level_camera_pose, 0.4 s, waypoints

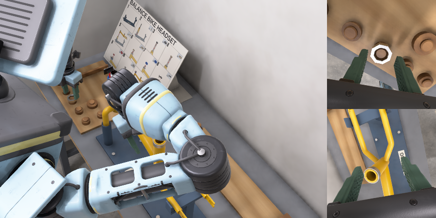R -22 941 764, 32 95 -6, -85 26 -46, 65. L -338 1215 1227, 2 100 1, 82 -1 -57, 46. Base. Camera 1276, 2 73 69, 100 -2 0
R494735441532595494415526454065 L416804557502600501582499443046 B500500500

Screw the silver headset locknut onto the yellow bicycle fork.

L416808557502600501582499442046
